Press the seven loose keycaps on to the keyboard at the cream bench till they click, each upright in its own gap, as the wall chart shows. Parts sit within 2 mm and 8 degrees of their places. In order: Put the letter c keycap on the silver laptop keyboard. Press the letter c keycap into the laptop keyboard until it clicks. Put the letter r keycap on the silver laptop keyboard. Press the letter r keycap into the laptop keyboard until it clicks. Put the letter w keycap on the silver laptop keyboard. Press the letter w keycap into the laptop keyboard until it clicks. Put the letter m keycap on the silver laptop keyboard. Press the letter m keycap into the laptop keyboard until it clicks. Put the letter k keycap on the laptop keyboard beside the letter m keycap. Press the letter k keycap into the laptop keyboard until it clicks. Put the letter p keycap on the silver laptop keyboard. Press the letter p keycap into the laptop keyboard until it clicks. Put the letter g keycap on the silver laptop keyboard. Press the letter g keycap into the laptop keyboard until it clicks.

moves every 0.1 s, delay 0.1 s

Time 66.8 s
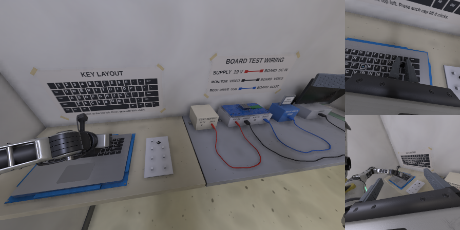C535 R555509283414507550550511586110e609577260 L427594342492568572599500510015e380539255

hold
hold
L501500500500500500500
hold
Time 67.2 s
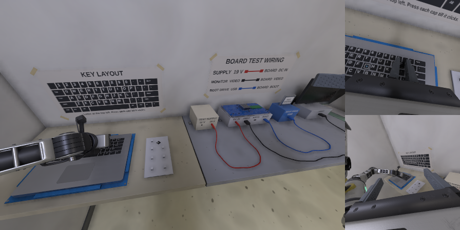C535 R555509283414507550550511586110e609577260 L425595342490568572599500514015e380539255

hold
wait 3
L500504500
L500508500e501500502
L499507500
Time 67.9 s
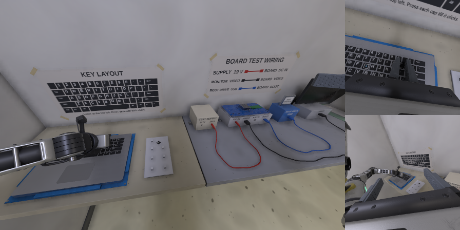C535 R555509283414507550550511586110e609577260 L426596342490568572599500514015e381539255

L500503500501500500506
hold
L500500500500500500500
hold
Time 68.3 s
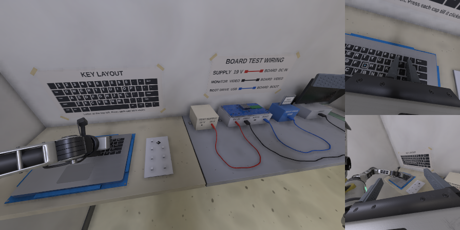C535 R555509283414507550550511586110e609577260 L426598342490568573599500514021e381539255

hold
L500498500
L501495500
hold
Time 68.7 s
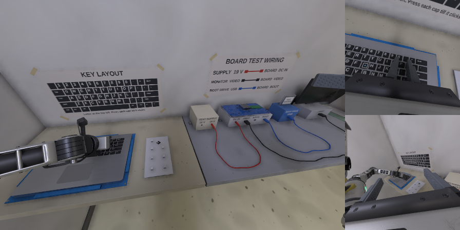C535 R555509283414507550550511586110e609577260 L425597342490568573599500514021e381539255

L500498500
hold
hold
hold
L500500500500500500479
